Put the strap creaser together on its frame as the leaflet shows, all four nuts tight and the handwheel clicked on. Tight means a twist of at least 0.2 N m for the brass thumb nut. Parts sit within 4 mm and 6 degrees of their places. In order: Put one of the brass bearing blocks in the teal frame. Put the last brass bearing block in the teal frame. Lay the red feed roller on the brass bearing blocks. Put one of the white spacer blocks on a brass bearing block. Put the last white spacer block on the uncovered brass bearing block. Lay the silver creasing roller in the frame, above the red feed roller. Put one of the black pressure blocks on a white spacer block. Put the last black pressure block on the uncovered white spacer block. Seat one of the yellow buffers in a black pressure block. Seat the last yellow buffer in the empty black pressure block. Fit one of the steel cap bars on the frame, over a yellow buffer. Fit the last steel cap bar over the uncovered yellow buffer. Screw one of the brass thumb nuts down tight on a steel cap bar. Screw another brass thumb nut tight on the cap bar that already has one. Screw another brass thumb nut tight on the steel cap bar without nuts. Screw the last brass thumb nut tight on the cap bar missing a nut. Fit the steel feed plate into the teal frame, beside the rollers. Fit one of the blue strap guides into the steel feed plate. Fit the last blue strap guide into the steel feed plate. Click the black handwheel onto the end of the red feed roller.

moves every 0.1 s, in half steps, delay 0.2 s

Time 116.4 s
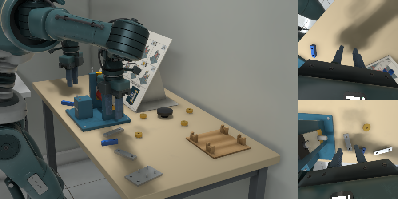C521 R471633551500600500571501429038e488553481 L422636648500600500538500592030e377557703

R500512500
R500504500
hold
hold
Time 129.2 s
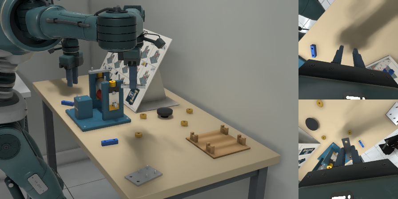C521 R486602554500600499506499400019e487543481 L422636648500600500538500592030e377557703

R428492580500454500500e547484602
R443504558500466502500e530490581
R463512535500476502500e518500551
R483512516e508504525
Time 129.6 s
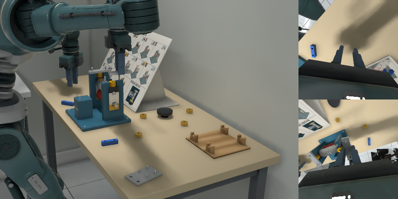C521 R472599572501600499541499409019e497539502 L422636648500600500538500592030e377557703

R492506508
R498502502502500500500
hold
hold
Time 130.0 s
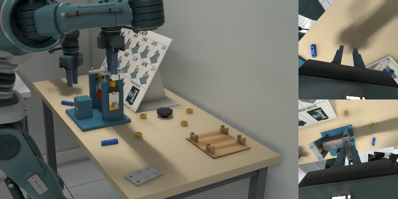C521 R469601575500600500547500412019e498539506 L422636648500600500538500592030e377557703

hold
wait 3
R498502502498500500500
R498506502497500503500
R498508502495498503500
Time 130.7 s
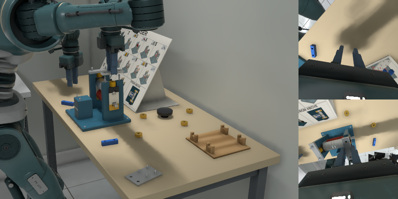C521 R469601575501600500548500412019e498540506 L422636648500600500538500592030e377557703

R500510500
R500510500
R500510500
R500510500
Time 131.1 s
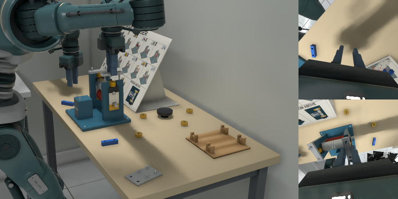C521 R469603575499600497548498413019e499541508 L422636648500600500538500592030e377557703

R500512500
R500512500
R500510500
R500510500
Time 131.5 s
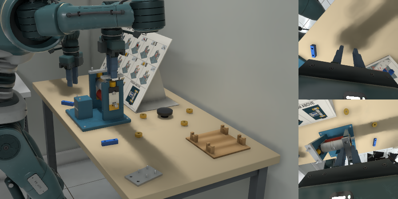C521 R469605575499600497548498413019e499542508 L422636648500600500538500592030e377557703

R498510500
R500510500
R500510500
R500500500
